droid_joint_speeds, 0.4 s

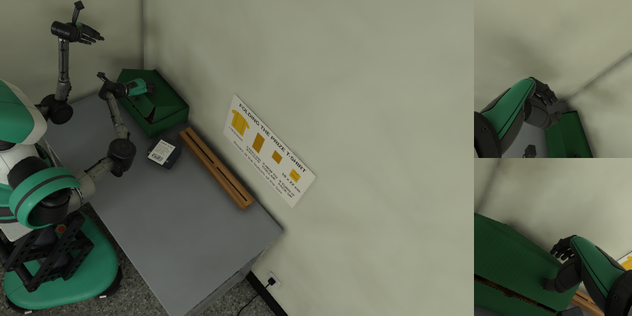R joints 78 -6 -87 63 12 -74 84, 627 131 203, 42 -5 -91, 90 -7 42, 57, tips 15 10 124, 21 82 125, 4 82 125, -13 82 121, -27 85 109. L joints 53 -2 6 115 -30 -115 80, 543 311 434, 75 -22 -63, -6 -96 27, 20, tips 15 -29 124, 21 -64 125, 4 -65 125, -12 -65 121, -28 -68 110. Torso joints 312. Base. Camera -82 -816 1534, 50 27 -82, 70 -69 19

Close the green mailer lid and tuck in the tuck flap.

[-0.03, -0.12, 0.08, -0.34, 0.16, 0.18, -0.17, 0.51, 0.000, 0.000, 0.000, 0.000, 0.005, 0.000, 0.000, 0.003, 0.000, 0.000, 0.003, 0.000, 0.000, 0.000, 0.000, 0.00, 0.00, 0.00, 0.00, 0.00, 0.00, 0.00, 0.79, 0.000, 0.000, 0.000, 0.000, 0.000, 0.000, 0.000, 0.000, 0.000, 0.000, 0.000, 0.000, 0.000, 0.000, 0.000, 0.000, 0.000, 0.000, 0.000]
